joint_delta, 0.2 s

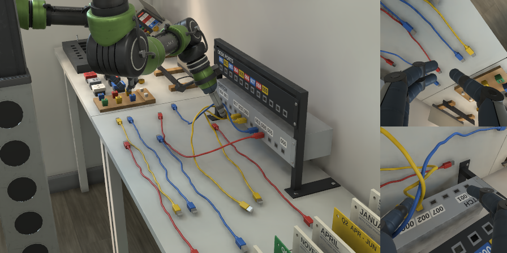R joints -46 1 85 -26 -84 -28, 450 83 939, 44 40 -80, -2 90 44, 92, tips 0 -55 144, 12 43 147, -12 67 145. L joints -5 -38 119 -31 -96 -41, 236 273 952, 28 4 -96, -61 78 -14, 18, tips 0 18 146, 12 -17 146, -12 -17 147. Torso joints 841. Base. Camera -118 -1194 1527, 32 84 -43, 93 -37 -3

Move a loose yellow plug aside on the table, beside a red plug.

R526497458501542501476t500515501i500496500m500478501 L490508496501489505499t500501500i500500500m500500500 B499501500
